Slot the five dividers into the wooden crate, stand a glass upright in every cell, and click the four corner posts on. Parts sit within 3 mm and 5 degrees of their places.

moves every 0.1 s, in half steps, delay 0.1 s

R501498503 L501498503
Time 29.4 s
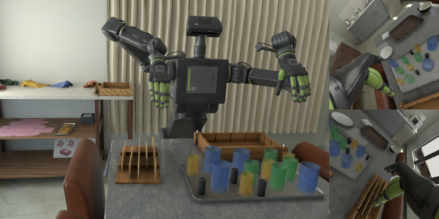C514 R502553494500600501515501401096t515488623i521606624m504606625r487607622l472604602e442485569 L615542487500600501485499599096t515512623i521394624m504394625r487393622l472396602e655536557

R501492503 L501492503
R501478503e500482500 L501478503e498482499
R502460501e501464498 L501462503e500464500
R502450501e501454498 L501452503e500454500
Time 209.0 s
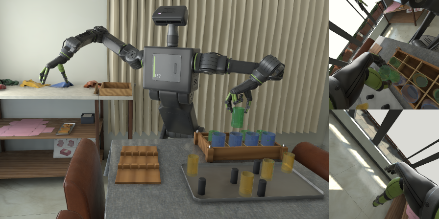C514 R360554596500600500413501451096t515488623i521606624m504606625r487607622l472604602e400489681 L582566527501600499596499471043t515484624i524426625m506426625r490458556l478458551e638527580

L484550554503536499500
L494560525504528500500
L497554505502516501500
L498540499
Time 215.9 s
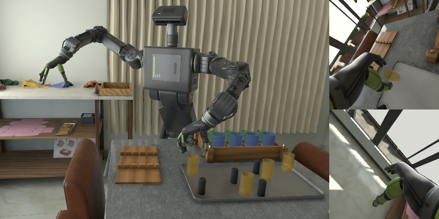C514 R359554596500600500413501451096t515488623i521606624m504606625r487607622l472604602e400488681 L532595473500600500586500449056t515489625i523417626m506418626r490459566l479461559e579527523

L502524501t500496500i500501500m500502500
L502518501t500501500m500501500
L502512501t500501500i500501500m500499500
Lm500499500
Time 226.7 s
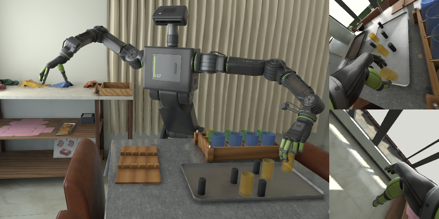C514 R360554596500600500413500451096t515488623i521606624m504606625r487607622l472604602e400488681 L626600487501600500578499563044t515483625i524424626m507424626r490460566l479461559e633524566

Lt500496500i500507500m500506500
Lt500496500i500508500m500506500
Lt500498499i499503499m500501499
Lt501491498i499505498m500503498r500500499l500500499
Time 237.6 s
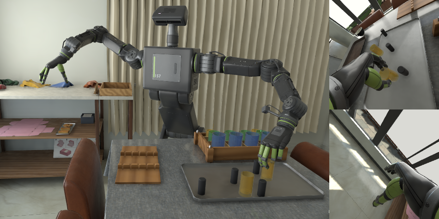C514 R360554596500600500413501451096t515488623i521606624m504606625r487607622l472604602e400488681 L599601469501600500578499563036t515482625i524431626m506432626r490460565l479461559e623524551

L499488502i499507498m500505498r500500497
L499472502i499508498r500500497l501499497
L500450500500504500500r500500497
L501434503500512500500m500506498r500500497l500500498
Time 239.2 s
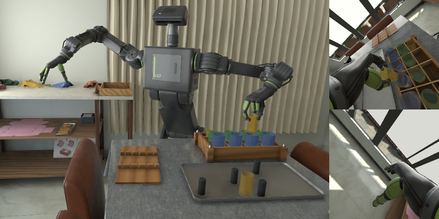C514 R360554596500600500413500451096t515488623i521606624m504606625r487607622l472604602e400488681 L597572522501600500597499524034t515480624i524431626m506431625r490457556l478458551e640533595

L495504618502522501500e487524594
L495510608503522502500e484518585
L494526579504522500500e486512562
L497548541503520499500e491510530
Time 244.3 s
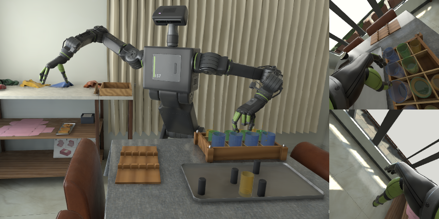C514 R360554596500600500413500451096t515488623i521606624m504606625r487607622l472604602e400488681 L588584515499600502593500536053t515487625i524420626m506419625r490460566l479461559e639533588

L473500378498472499500
L473500378497474498500
L473502378497474498500
L472506380497472501500
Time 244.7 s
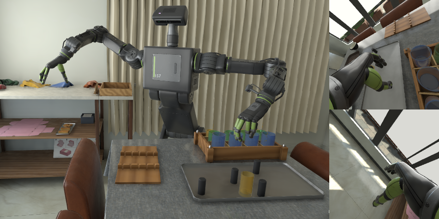C514 R360554596500600500413500451096t515488623i521606624m504606625r487607622l472604602e400488681 L582584489500600502584499554053t515487625i524420626m506419625r490460566l478461559e633522566

L472508380497472501500
L476510382498472499500
L478512391498472499500
L479516403497474498500
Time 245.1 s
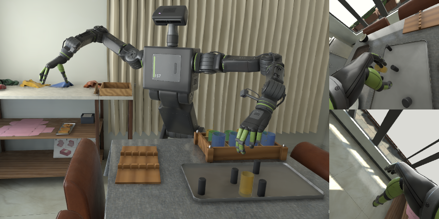C514 R360554596500600500413500451096t515488623i521606624m504606625r487607622l472604602e400488681 L576586463499600502571499570053t515487625i524420626m506419625r490460566l478461559e618517545

L484520421497474498500
L488522438497474498500e440508459
L494524461498480499500
L500520478498486499500
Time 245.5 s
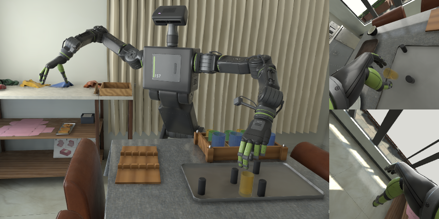C514 R360554596500600501413501451096t515488623i521606624m504606625r487607622l472604602e400488681 L572590445500600501557499582053t515487625i524420626m506419625r490460566l478461559e603519533

L503514492
L501506498
hold
hold
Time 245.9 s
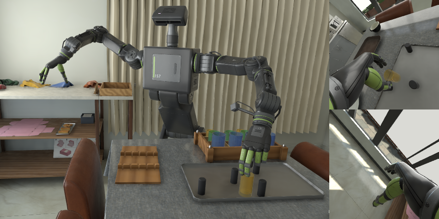C514 R360554596500600500413501451096t515488623i521606624m504606625r487607622l472604602e400489681 L572594442500600501551499586053t515487625i524420626m506419625r490460566l478461559e600521531

L502498501
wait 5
L502498504
hold
L502496504
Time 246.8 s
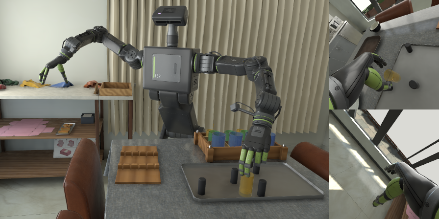C514 R360554596500600501413501451096t515488623i521606624m504606625r487607622l472604602e400489681 L572594442501600500552499586053t515487625i524420626m506419625r490460566l478461559e600521531

hold
hold
L502510501
L502522501
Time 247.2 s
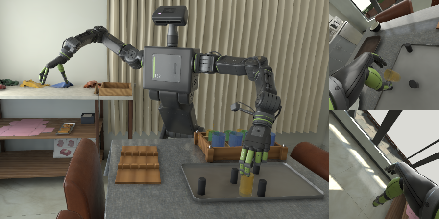C514 R360554596500600500413501451096t515488623i521606624m504606625r487607622l472604602e400489681 L572594442500600500552499586053t515487625i524420626m506419625r490460566l478461559e600521531

L502526501
L502524501
L501518503
L501510503
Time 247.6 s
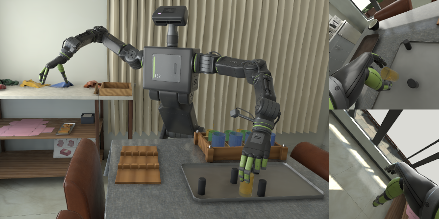C514 R360554596500600501413501451096t515488623i521606624m504606625r487607622l472604602e400489681 L572600442501600501552499586053t515487625i524420626m506419625r490460566l478461559e599524530

L502504501
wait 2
L501498503
hold
Lt500495500i500506500m500505500
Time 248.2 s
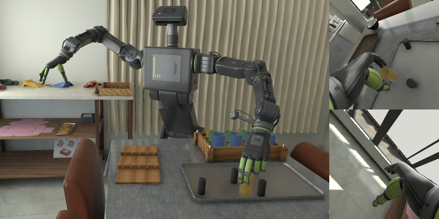C514 R360554596500600501413501451096t515488623i521606624m504606625r487607622l472604602e400489681 L572601442501600500552499586053t515487625i524420626m506419625r490460566l478461559e599525530

hold
Lt499495500i500506500m500505500
Lt499496500i500507500m500505500
Lt500496500i500507500m500505500
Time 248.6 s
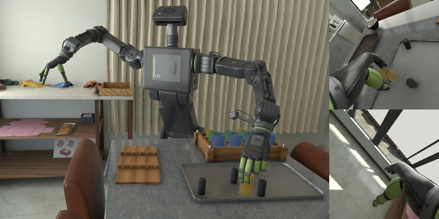C514 R360554596500600501413501451096t515488623i521606624m504606625r487607622l472604602e400489681 L572601442501600500552499586041t515482625i524427626m506425625r490460566l478461559e599525530

Lt500496500i500507500m500505500
Lt500500499i500501499m500505500
Lm500505500
Lt501493499i499506499m500501499
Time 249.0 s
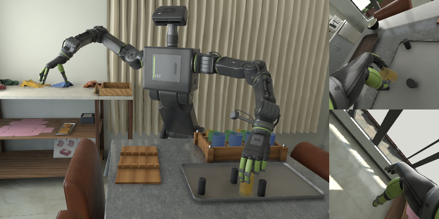C514 R360554596500600501413501451096t515488623i521606624m504606625r487607622l472604602e400489681 L572601442501600500552499586037t515482624i524431626m506431626r490460566l478461559e599525530

Lt501486498i499509498m500503498r500500498l501499498
L502494501t501484497i499509498m500504498r500500497
L501478503500506500500i499509498r500500497l501500497
L501458503500516500500t502485498r500500497l500500498
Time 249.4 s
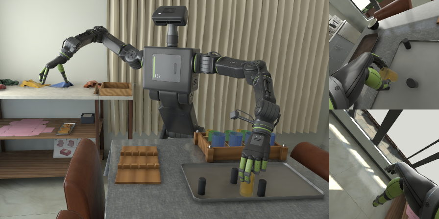C514 R360554596500600501413501451096t515488623i521606624m504606625r487607622l472604602e400489681 L573600442501600501552499585034t514481624i524432626m507431625r490460564l479460558e599525530

L501440513500528500500m500505499r500500497l500500498
L502428527500536500500t502484497i498510497r500500497l500500498e520472513
L502420553500540500500t503482497i498511498m499507498r500500497l501499498e544460528
L504422579500542500500t503481496i498512497l500499498
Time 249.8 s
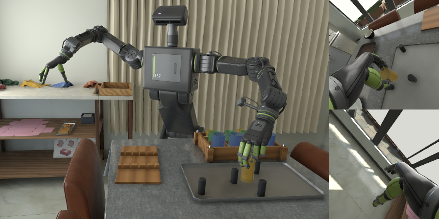C514 R360554596500600501413501451096t515488623i521606624m504606625r487607622l472604602e400488681 L573587446501600500569499572034t514480624i524432626m507431625r490460560l479460555e602521532

L508438602502542501500r500499497l500499498
L507450619502540501500l500500498
L507464626502540501500
L507476630502542501500r499499499l500499499
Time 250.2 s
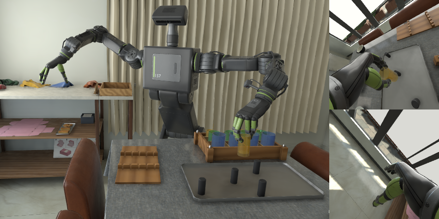C514 R360554596500600500413501451096t515488623i521606624m504606625r487607622l472604602e400488681 L573575468501600500588500548034t515480624i524432626m506431625r490459557l479459552e618516545

L507486630502542501500
L506492632503542499500
L507496633503542499500t502481496r500498499
L507498633502542501500e534530577
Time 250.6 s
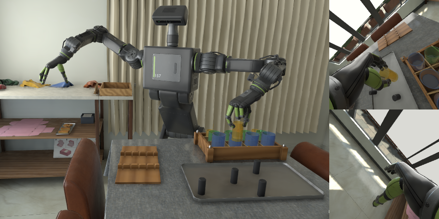C514 R360554596500600500413501451096t515488623i521606624m504606625r487607622l472604602e400488681 L575572496500600499598500519034t515480624i524432626m506431625r490458557l478458551e631520562

L507500633502542501500e527538577
L507500630503542499500
L507500630504542500500
L508502629504540500500
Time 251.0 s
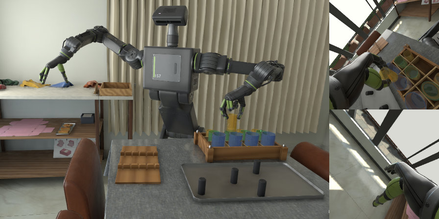C514 R360554596500600500413500451096t515488623i521606624m504606625r487607622l472604602e400488681 L576572524500600499599500488034t514480624i524432626m506431625r490457556l478458551e637528579

L506506620503540499500e508532569
L506516606503542499500e504526557
L503536569503538499500e501512529
L500552533503532499500
